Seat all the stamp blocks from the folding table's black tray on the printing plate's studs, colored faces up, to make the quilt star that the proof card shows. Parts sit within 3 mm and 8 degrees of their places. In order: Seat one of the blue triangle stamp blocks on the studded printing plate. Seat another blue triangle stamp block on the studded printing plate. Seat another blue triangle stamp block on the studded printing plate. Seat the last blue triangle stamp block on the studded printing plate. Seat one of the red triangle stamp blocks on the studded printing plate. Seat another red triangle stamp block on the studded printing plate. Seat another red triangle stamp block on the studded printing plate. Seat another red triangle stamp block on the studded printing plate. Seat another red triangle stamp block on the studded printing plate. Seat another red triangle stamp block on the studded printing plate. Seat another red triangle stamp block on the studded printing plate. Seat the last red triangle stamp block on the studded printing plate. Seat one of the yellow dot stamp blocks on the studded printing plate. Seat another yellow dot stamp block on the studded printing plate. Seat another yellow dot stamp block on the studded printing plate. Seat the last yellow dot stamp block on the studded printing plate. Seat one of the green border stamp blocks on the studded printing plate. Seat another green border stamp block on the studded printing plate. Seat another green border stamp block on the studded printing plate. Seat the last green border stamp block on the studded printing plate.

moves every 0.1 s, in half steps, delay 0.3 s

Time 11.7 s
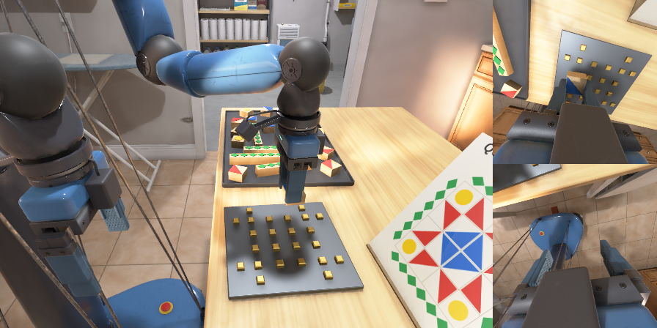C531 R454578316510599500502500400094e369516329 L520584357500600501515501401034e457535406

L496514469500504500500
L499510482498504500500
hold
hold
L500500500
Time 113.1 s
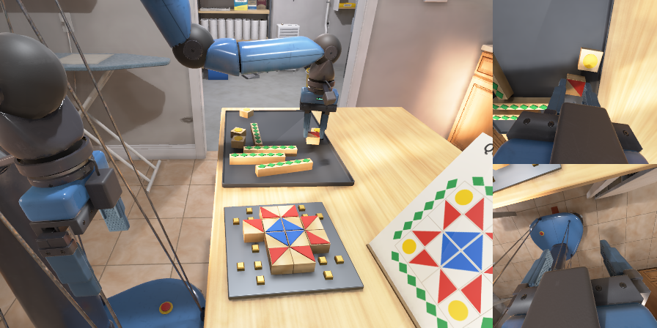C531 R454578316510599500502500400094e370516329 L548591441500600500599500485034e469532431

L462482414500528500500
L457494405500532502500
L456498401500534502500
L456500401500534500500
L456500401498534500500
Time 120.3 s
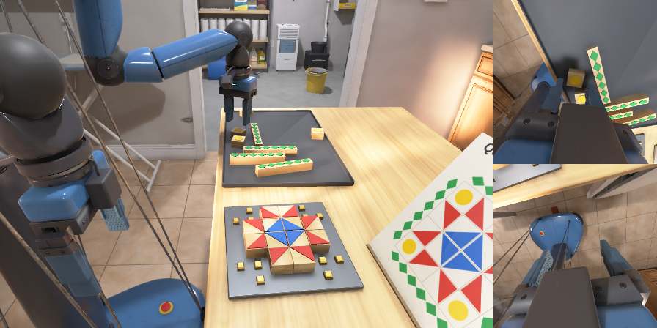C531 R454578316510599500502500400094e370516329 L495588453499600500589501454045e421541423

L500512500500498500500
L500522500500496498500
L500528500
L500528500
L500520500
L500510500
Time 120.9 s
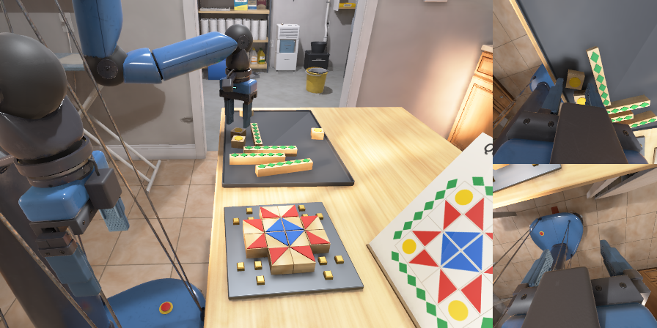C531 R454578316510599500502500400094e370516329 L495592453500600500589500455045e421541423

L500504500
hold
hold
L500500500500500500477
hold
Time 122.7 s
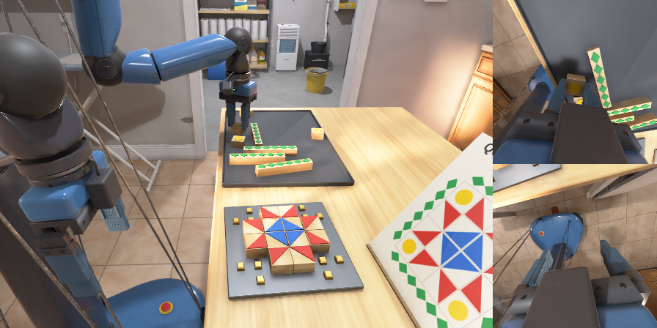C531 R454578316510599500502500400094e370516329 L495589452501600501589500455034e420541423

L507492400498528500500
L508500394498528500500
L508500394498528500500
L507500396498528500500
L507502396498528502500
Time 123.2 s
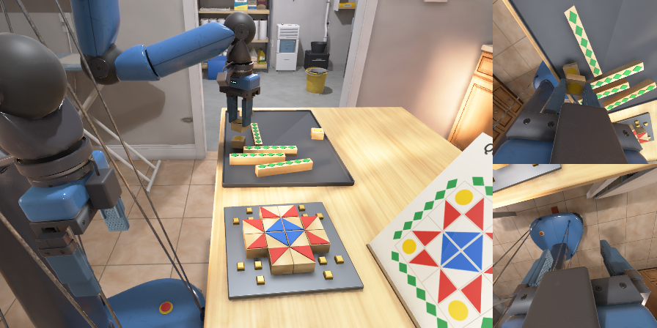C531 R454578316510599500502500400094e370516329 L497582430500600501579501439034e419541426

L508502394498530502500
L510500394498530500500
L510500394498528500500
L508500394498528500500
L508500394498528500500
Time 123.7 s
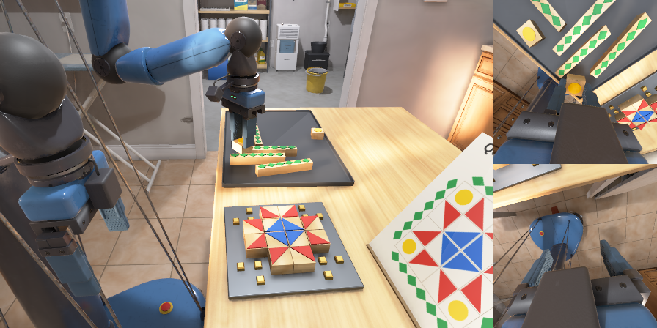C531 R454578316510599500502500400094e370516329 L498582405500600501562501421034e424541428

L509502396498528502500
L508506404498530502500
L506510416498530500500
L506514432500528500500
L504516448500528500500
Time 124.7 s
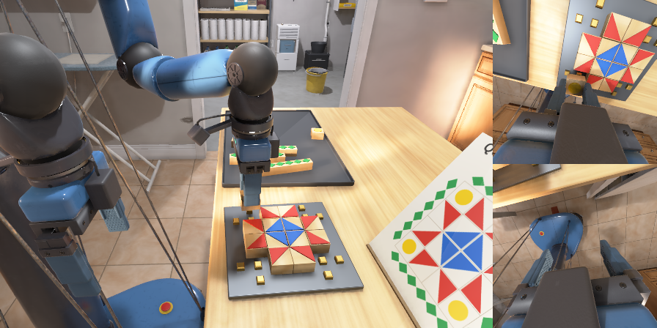C531 R454578316510599500502500400094e369516329 L502586359500600501513501401034e444539413

hold
hold
hold
L500500502
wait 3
L500508500
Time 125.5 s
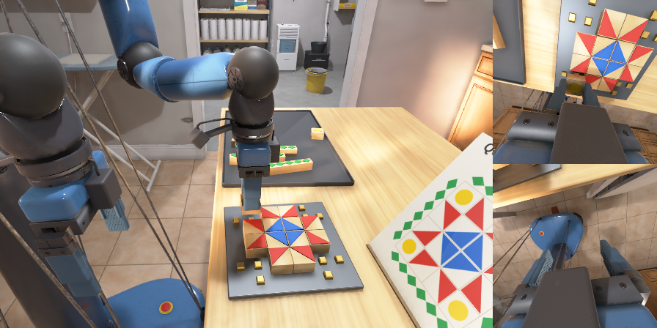C531 R454578316510599500502500400094e370516329 L502587358500600501510501400034e445539412

L498518500498502500500
L500522498
L505520497
L505516497
L502510498
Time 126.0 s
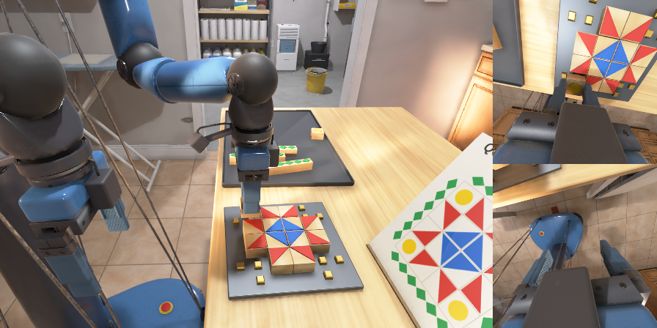C531 R454578316510599500502500400094e370516329 L502591358500600500509500400034e444539413

L500506500
L500504500500500500510
L500502500500500500508
hold
hold
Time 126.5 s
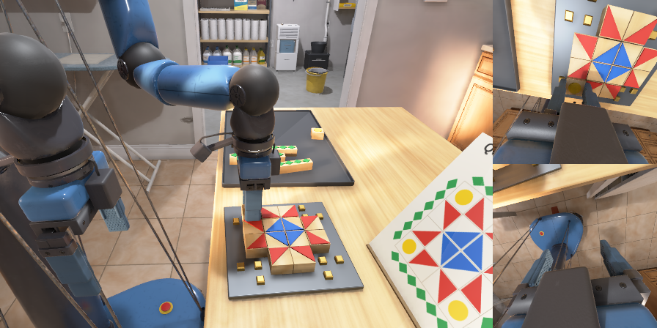C531 R454578316510599500502500400094e370516329 L503593358500600500509500400034e445539413

hold
hold
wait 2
L500486502
L499472506
L497464520500502500500
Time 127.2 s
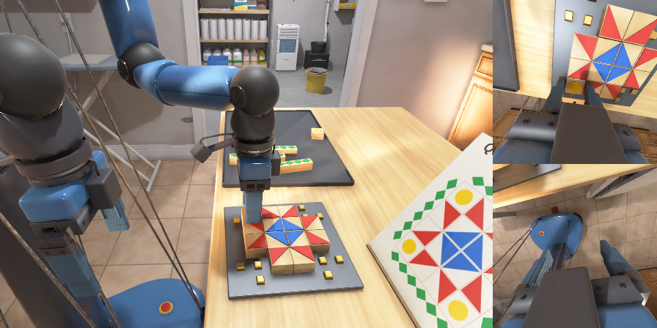C531 R454578316510599500502500400094e370516329 L503594358500600500509500400042e445539413

L496462538500504500503
L495470562500506500500
L492482584502508500500
L491492600502510500500
L490498610500508500500
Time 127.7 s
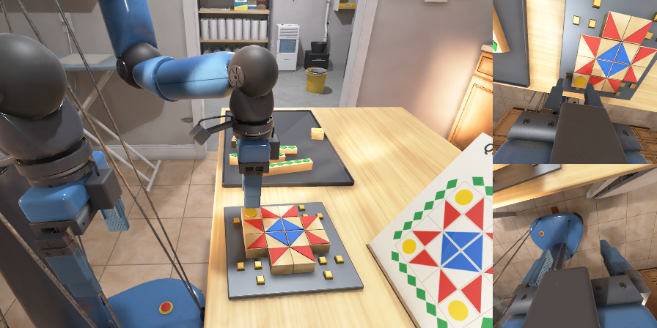C531 R454578316510599500502500400094e370516329 L503586362500600499507499400042e443539415

L490500612500508500500
L490500610502508500500
L490500612502508500500
L492502612502510500500
L492502612502510500500
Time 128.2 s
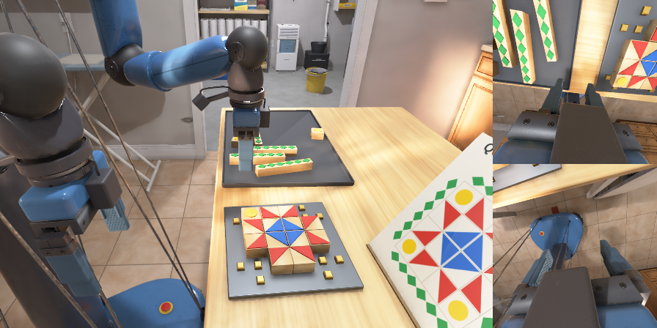C531 R454578316510599500502500400094e370516329 L500584389500600499499499400045e430541426

L490502610502508500500
L491506602502508498500
L493512590502508498500
L495516572502508500500
L496518554504508501500
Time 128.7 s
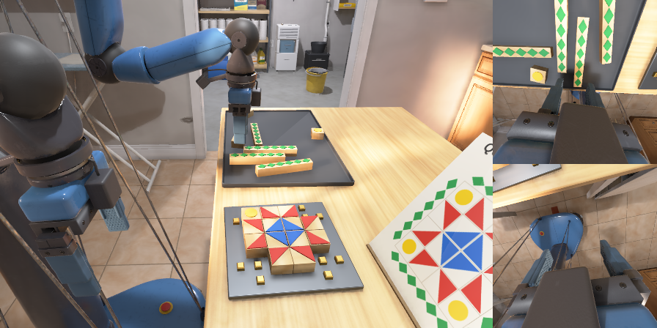C531 R454578316510599500502500400094e370516329 L497584423500600499490499400045e418540427

L499518536504506501500
L499514520502504500500
L501506508
L500502502500502500500
hold
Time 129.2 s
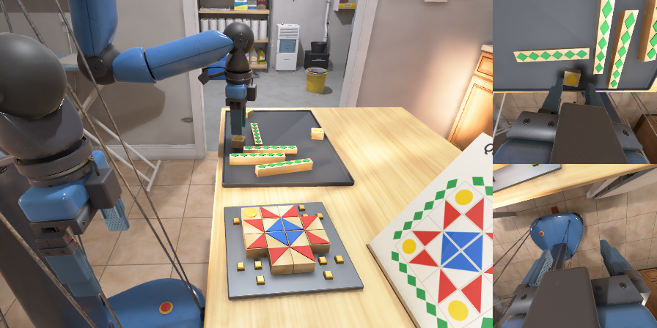C531 R454578316510599500502500400094e370516329 L495588437500600500484500401045e417540424

hold
L500510500
L500522500
L498528500
L498528500
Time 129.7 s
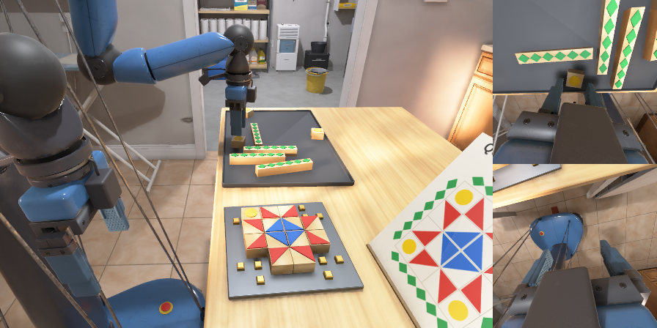C531 R454578316510599500502500400094e370516329 L495589439500600500482500402045e417540424

L500520500
L500510500
hold
hold
L500500500500500498477
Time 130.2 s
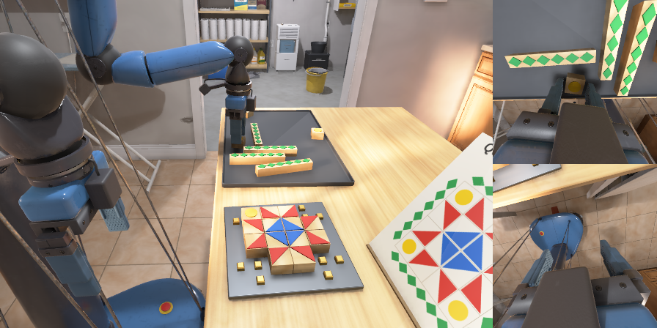C531 R454578316510599500502500400094e370516329 L495596439500600500482500402045e417540424

hold
hold
hold
hold
hold
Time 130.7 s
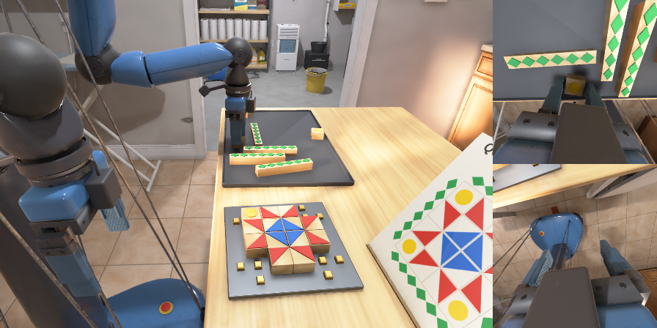C531 R454578316510599500502500400094e370516329 L495596439501600500482500402044e416540424

hold
hold
L500486500
L500472500
L501458496
L500450486
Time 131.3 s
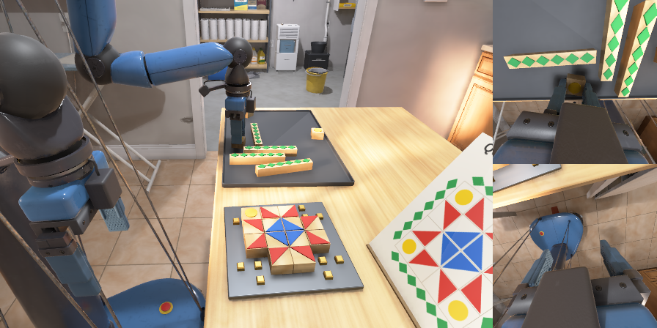C531 R454578316510599500502500400094e370516329 L495595439501600500482500402034e416540424

L504452458500498502500
L507464428500496502500
L508480408500496500500
L509492398498494500500
L510498394498492500500
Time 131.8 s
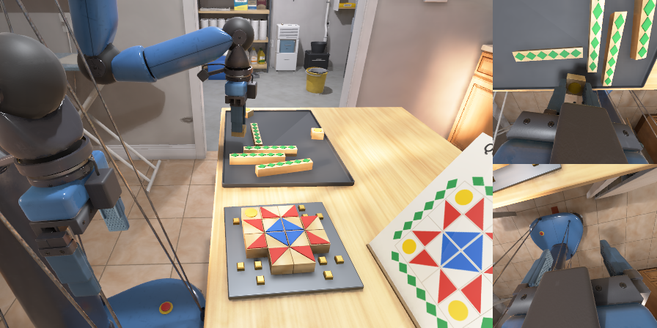C531 R454578316510599500502500400094e370516329 L496583430500600500484500401034e417540426

L510500392498492500500
L510500392498494502500
L510502392498494502500
L510502392498492500500
L510500392498492500500
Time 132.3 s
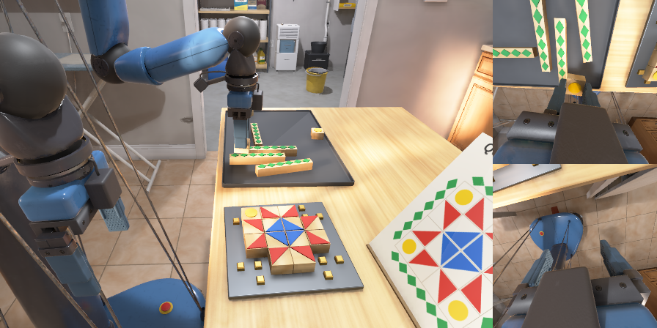C531 R454578316510599500502500400094e370516329 L498582401500600501490501401034e425541428

L510500392498494500500
L510500392498494500500
L510500392498492500500
L512500393498492500500
L512500391498494500500
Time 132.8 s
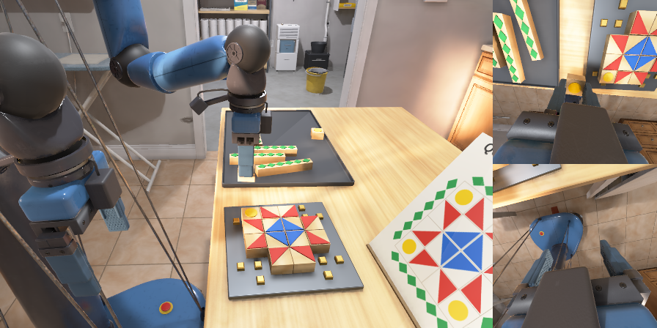C531 R454578316510599500502500400094e369516329 L501582372500600501496501400034e439540419

L510500392500494500500
L508504402500492500500
L509510414498492500500
L506514432498494500500
L506516448498494500500
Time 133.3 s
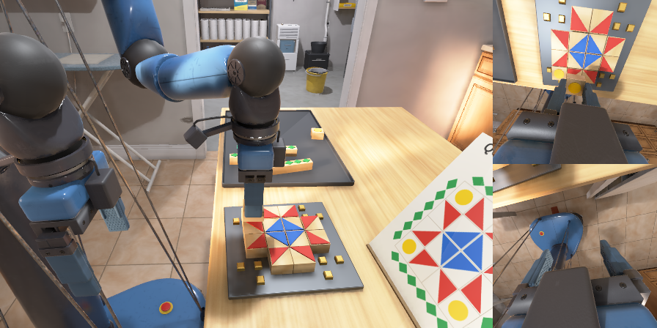C531 R454578316510599500502500400094e369516329 L504583343500600501503501400034e451535402

L505514466498494500500
L503512482498496500500
L501506492
hold
hold
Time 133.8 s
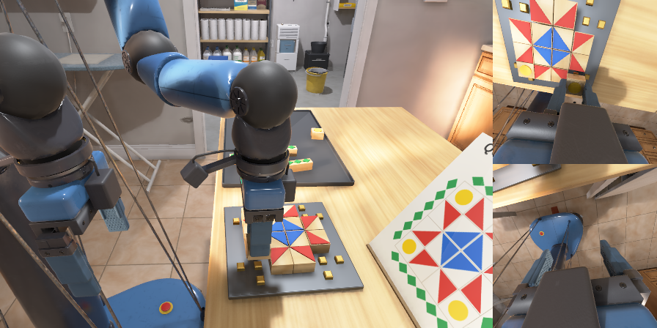C531 R454578316510599500502500400094e369516329 L505587330500600500509500400034e456531393

hold
L500512500500498500500
L500524502
L501524504
L503520505
L504514503500500500500
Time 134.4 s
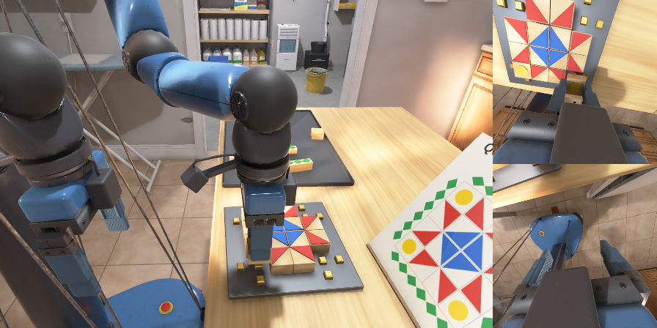C531 R454578316510599500502500400094e370516329 L505589330500600500510500400034e456531393

L502510502
L500506500
L500504500500500500510
L500502500500500500508
hold
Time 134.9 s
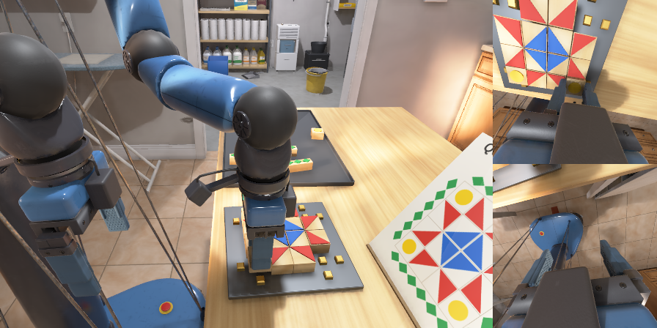C531 R454578316510599500502500400094e370516329 L505593331500600500510500400034e456531393

hold
hold
hold
hold
hold
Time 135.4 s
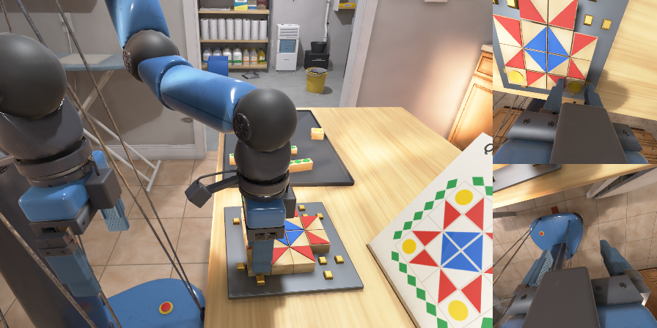C531 R454578316510599500502500400094e370516329 L505593331500600500510500400042e456531393

L500488500
L499474504
L499464518500496500500
L499460536500492500503
L499468563500488500500
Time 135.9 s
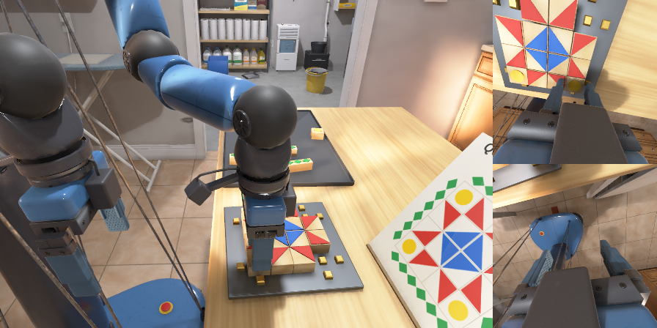C531 R454578316510599500502500400094e370516329 L505591331500600500510500400042e456531394

L498482585500486500500
L497492601502486500500
L498498607502486500500
L498500609500486500500
L496500609500486500500
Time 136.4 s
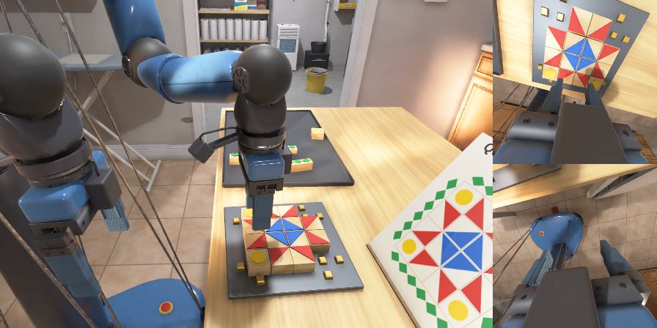C531 R454578316510599500502500400094e370516329 L505584349500600500520500402045e449537406

L496500611502486500500
L498502611502486500500
L498502609502486500500
L498500609502486500500
L498500611502486500500
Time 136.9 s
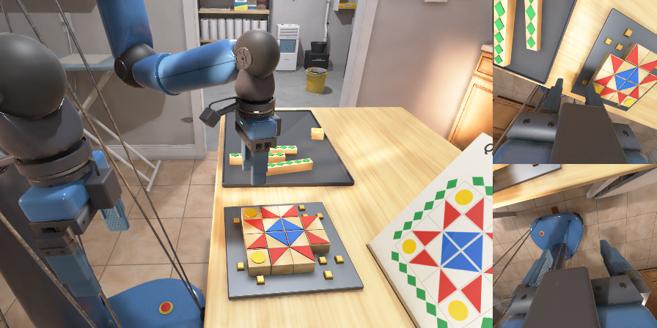C531 R454578316510599500502500400094e370516329 L504584380500600499533499406045e437541422

L498502611502486500500
L498502609502486500500
L498500609502484500500
L498500611502484500500
L498500611502486500500
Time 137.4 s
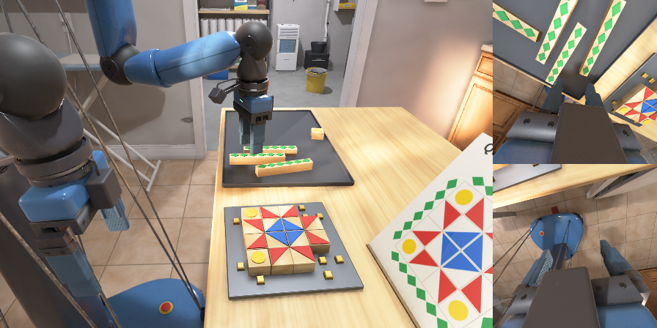C531 R454578316510599500502500400094e370516329 L503584410500600499546500411045e427541427

L498500611502486500500
L498500611502486500500
L498502611502486500500
L498502611502486500500
L500500611502486500500
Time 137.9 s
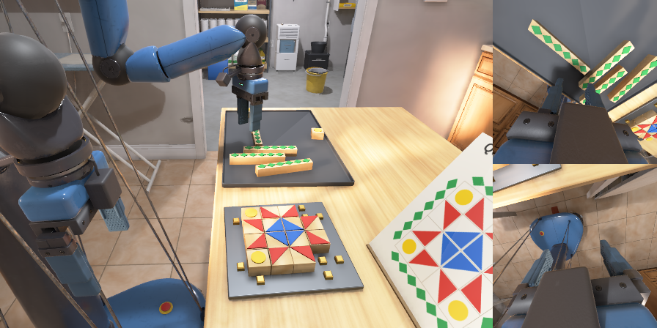C531 R454578316510599500502500400094e370516329 L502583440500600499558499419045e425541426

L500500611502486500500
L500500611502486500500
L498502611502486500500
L499506603502486500500
L499510591502486500500
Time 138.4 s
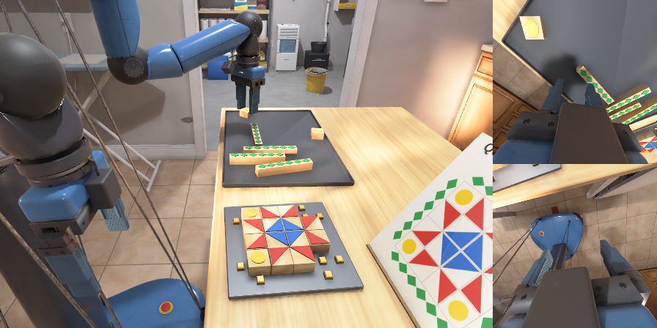C531 R454578316510599500502500400094e370516329 L501584470500600499568499427045e435541430

L499514573502486500500
L500516555502486500500
L501516535502488500500
L499512518502492500500
L499506508
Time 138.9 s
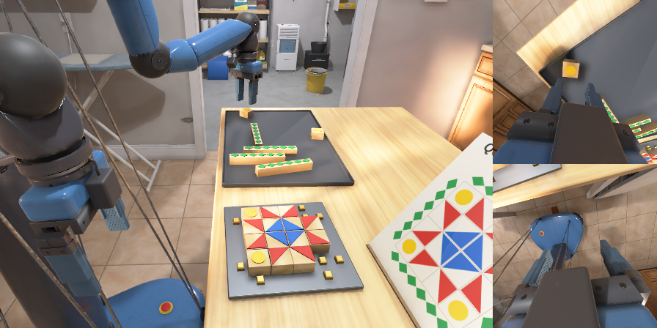C531 R454578316510599500502500400094e370516329 L501587492500600499578500437045e443539439

hold
hold
L504512501
L504524501500498500500
L504528503
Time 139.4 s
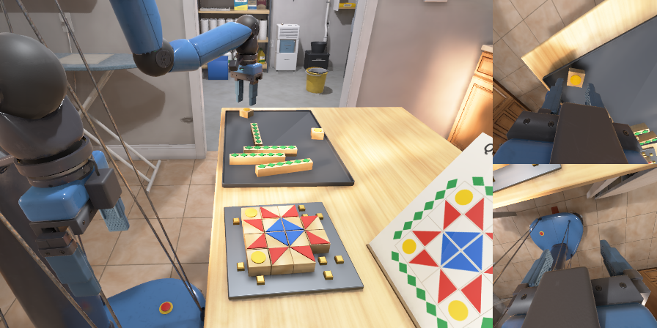C531 R454578316510599500502500400094e370516329 L500588495500600500580500440045e443539440

L502528500
L500520500
L498510500
hold
L500500500
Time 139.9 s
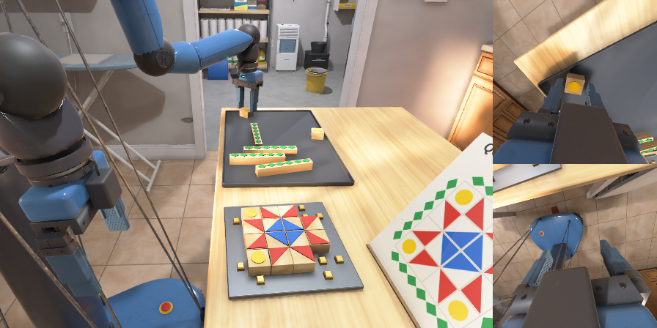C531 R454578316510599500502500400094e370516329 L501595495500600500580500441045e444539440

L500500500500500498477
hold
hold
hold
hold
hold
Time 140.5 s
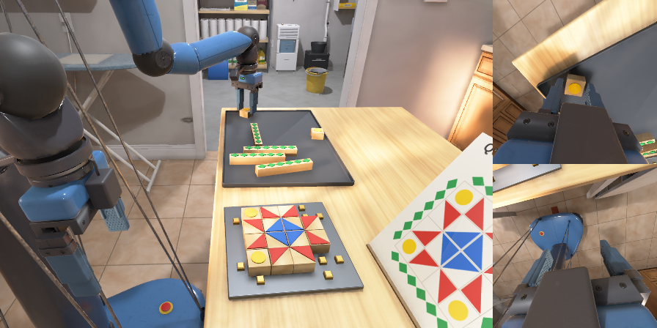C531 R454578316510599500502500400094e370516329 L501596495501600500580500441045e443539439

hold
hold
L500486500
L500472498
L501458496
L502450488
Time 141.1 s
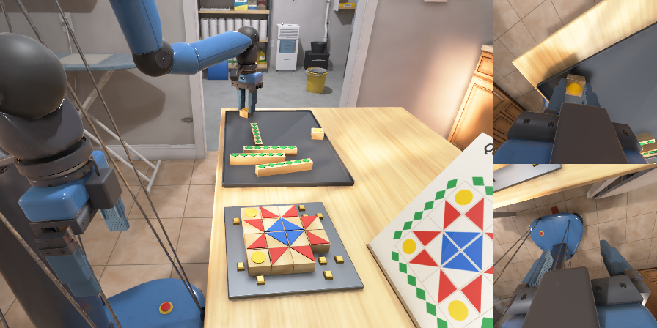C531 R454578316510599500502500400094e370516329 L501596495501600500580500441034e443539439

L508454461500504502500
L514464431500510502500
L517480410500512500500
L519492400500512500500
L519498398498514500500
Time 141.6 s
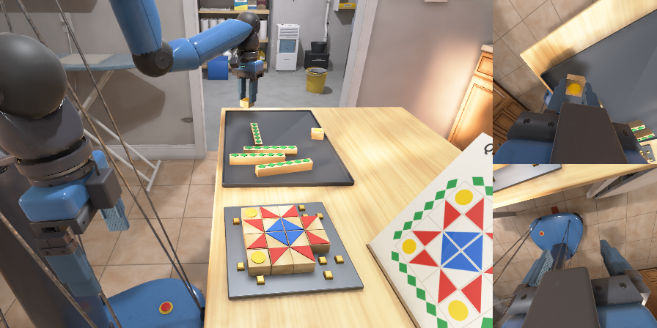C531 R454577316510599500502500400094e370516329 L502584489500600500579500439034e442540436

L519500398498514500500
L519502398498514500500
L521502396498514500500
L521500396498514500500
L521500396498516500500
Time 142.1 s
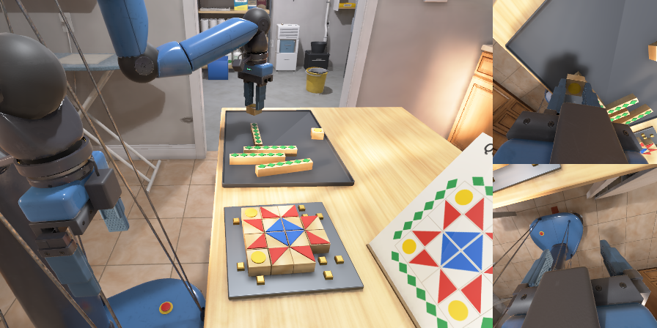C531 R454578316510599500502500400094e370516329 L508582461500600501571501429034e436541429

L521500396498514500500
L521500396498514500500
L521502398498514500500
L521502398498514500500
L521500396498514500500
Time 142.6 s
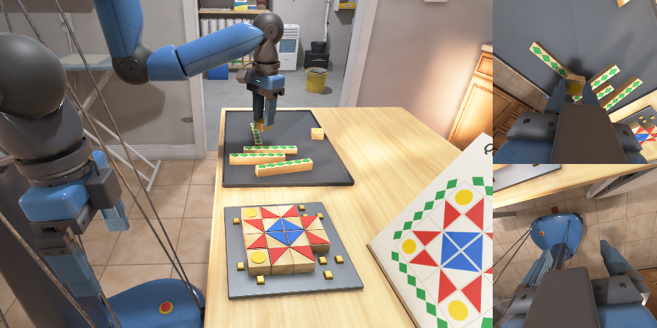C531 R454578316510599500502500400094e370516329 L514582433500600501560501420034e436541427

L521500396500514500500
L521500396500514500500
L522500394498514500500
L522500394498516500500
L523500396498516500500
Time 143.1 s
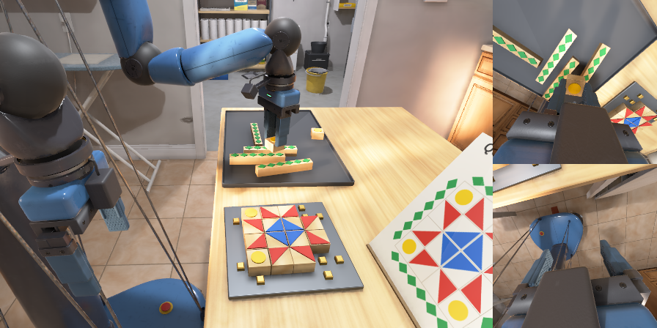C531 R454578316510599500502500400094e369516329 L519582404500600501549501413034e444540422

L523500396498514500500
L521500396498514500500
L521498396498514500500
L521498396498514500500
L521500396498514500500
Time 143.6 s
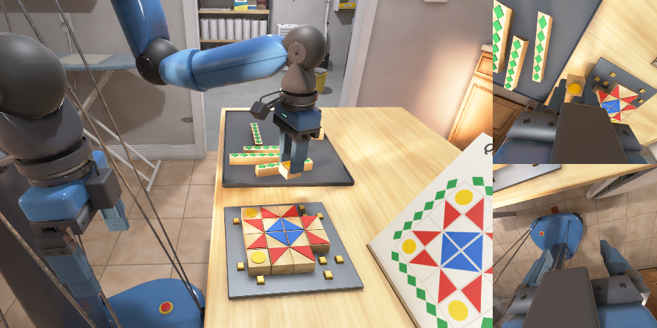C531 R454578316510599500502500400094e369516329 L525583376500600501536501407034e457536411

L521502398500514500500
L520504406500514500500
L517508416498514500500
L514514433498514500500
L511516451498514498500
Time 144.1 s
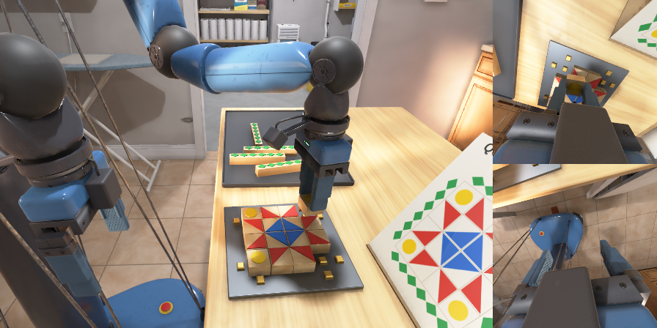C531 R454578316510599500502500400094e369516329 L530583350500600501525501403034e467528398

L506514471498512498500
L504510484498508500500
L503504492500504500500
L500500498500502500500
hold
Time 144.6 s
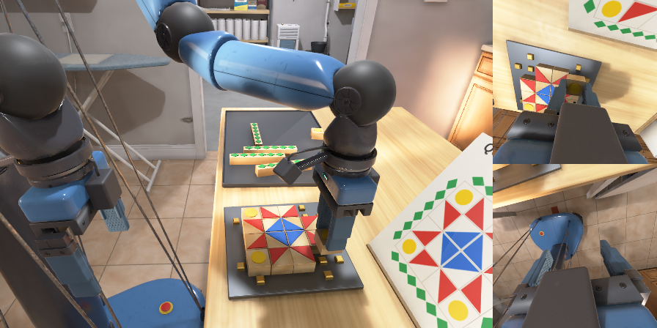C531 R454578316510599500502500400094e369516329 L534587333500600500511500401034e475518386

L500500500
hold
hold
L498508500
L494516499
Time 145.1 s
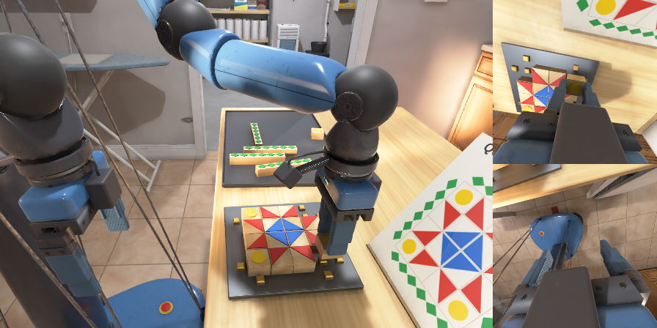C531 R454578316510599500502500400094e370516329 L534587333500600500510500400034e475518386

L494518501
L493520505
L495516503
L500512502
L500508500
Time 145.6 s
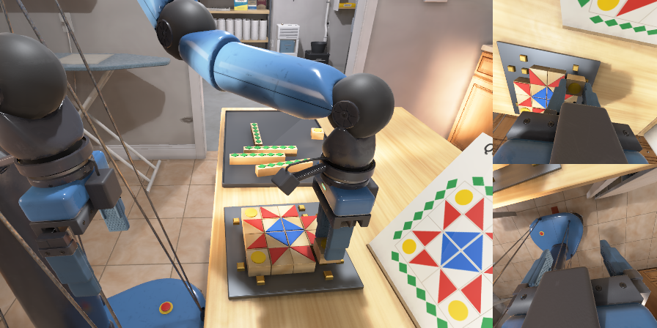C531 R454578316510599500502500400094e370516329 L533591333500600500510500400034e474518386

L500506500500500500510
L500502500500500500508
L500500500
hold
hold
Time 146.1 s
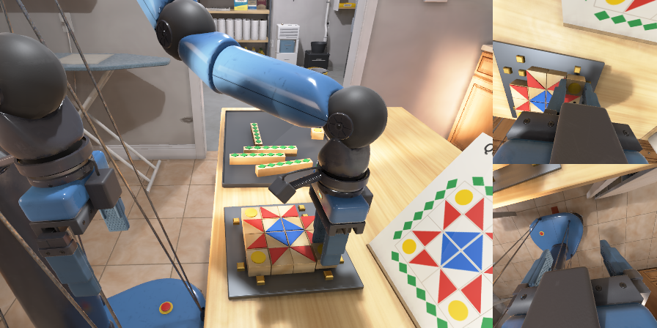C531 R454578316510599500502500400094e370516329 L532594333500600500510500400034e475518386

hold
hold
hold
L500488500
L501474504
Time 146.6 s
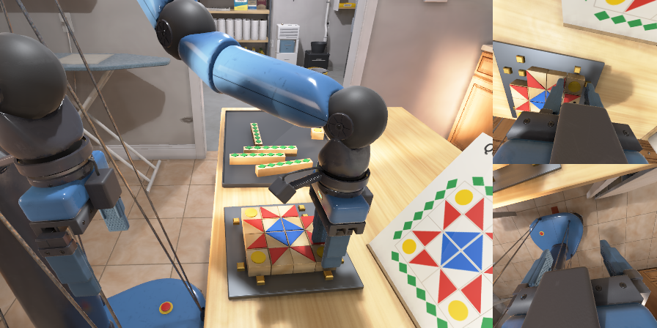C531 R454578316510599500502500400094e370516329 L532593333500600500510500400042e475518386

L504464517500502500500
L505462533500504500503
L510468558500504500500
L515480579500504500500
L517492593500504500500
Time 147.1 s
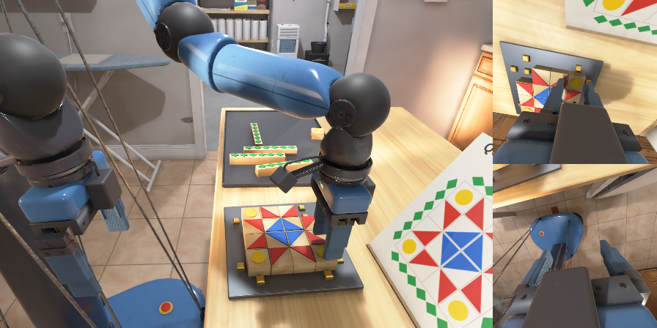C531 R454578316510599500502500400094e370516329 L533587336500600500509500400042e473521389

L519498602500504500500
L519500604500504500500
L519500604502506500500
L519500602502506500500
L519500602
